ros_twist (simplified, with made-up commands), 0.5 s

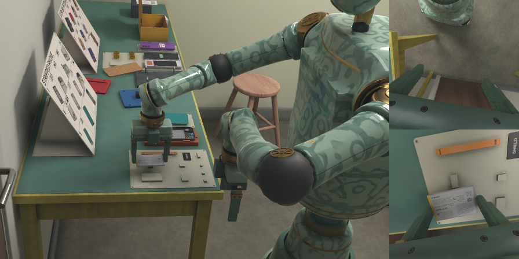R 517 -147 54, 1 0 -100, -99 -11 -1, 83. L 335 126 118, 0 1 -100, 0 100 1, 110. Base. Camera 581 1031 859, -14 -85 -51, -99 10 9

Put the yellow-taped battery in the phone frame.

right_twist: {linear: {x: -0.088, y: -0.212, z: 0.002}, angular: {x: 0.03, y: -0.01, z: -0.07}}
right_gripper: {position: 0.080}
left_twist: {linear: {x: 0.000, y: 0.000, z: 0.000}, angular: {x: 0.00, y: 0.00, z: 0.00}}
left_gripper: {position: 0.110}
cmd_vel: {linear: {x: 0.000, y: 0.000}, angular: {z: 0.000}}
